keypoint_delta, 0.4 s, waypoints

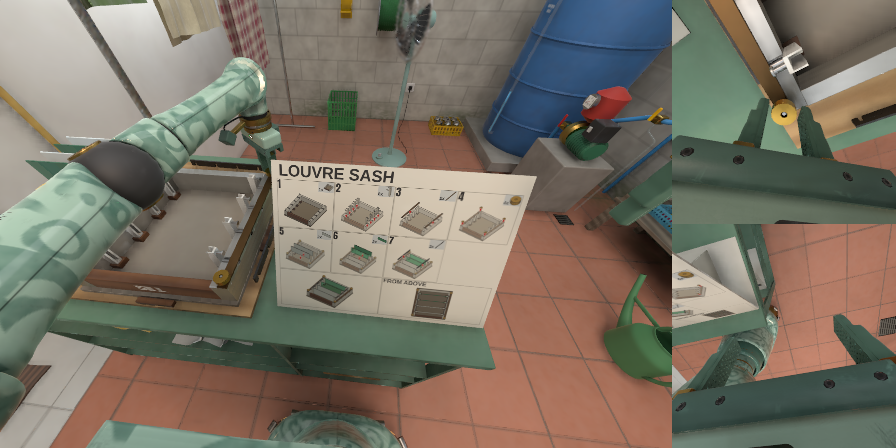R 388 184 166, 1 100 -1, 99 -1 -10, 110. L -179 373 505, 1 100 -1, -69 1 72, 35. Base. Head 5 50. Camera 1242, 0 77 64, 100 0 0

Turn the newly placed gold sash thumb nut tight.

R500500500 L498501499486501463519500538 B500500500
